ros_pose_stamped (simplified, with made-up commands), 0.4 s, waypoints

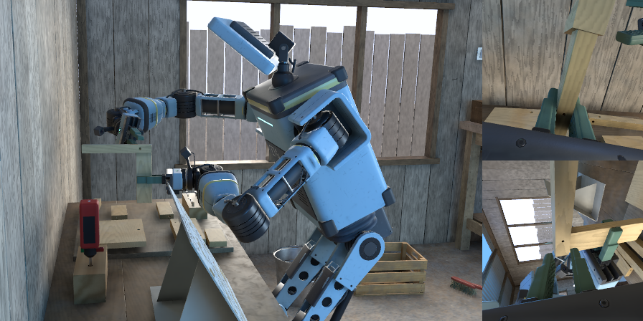R 550 -28 1080, -27 95 -18, 23 -11 -97, 22. L 548 35 980, 99 -11 -1, -11 -99 -9, 15. Base. Camera 658 1753 1405, -23 -95 -21, -97 23 2
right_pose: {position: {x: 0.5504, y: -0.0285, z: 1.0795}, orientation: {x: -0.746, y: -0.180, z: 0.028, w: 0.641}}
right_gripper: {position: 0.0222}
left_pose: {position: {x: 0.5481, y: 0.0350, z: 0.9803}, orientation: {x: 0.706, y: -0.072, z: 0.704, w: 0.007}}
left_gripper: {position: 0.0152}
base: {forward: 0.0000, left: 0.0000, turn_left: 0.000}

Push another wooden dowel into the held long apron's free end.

right_pose: {position: {x: 0.4843, y: -0.0501, z: 1.0759}, orientation: {x: -0.785, y: -0.365, z: -0.071, w: 0.496}}
left_pose: {position: {x: 0.5472, y: 0.0353, z: 0.9805}, orientation: {x: 0.660, y: -0.249, z: 0.686, w: -0.176}}
left_gripper: {position: 0.0000}
base: {forward: -0.0001, left: 0.0002, turn_left: 0.000}
